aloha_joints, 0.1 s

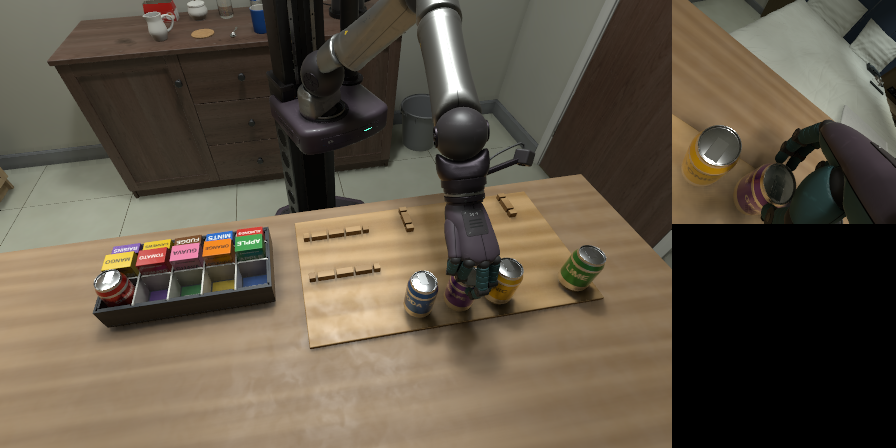R joints -28 48 -54 78 49 37 -15, 700 -61 99, 0 0 -100, 94 -33 0, 44, tips 15 17 124, 24 76 125, 6 76 125, -10 40 64, -21 40 58. Torso joints 560. Base. Camera 905 -419 623, -59 31 -74, 49 87 -3
[-0.483, 0.844, -0.951, 1.363, 0.855, 0.645, -0.259, 0.46, 0.015, 0.017, 0.124, 0.024, 0.076, 0.125, 0.006, 0.076, 0.125, -0.010, 0.040, 0.064, -0.021, 0.040, 0.058, 0.560, 0.000, 0.000, 0.000]

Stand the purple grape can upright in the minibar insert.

[-0.487, 0.835, -0.962, 1.353, 0.843, 0.663, -0.248, 0.31, 0.017, 0.040, 0.119, 0.023, 0.063, 0.123, 0.006, 0.063, 0.122, -0.010, 0.040, 0.061, -0.020, 0.039, 0.056, 0.560, 0.000, 0.000, 0.000]
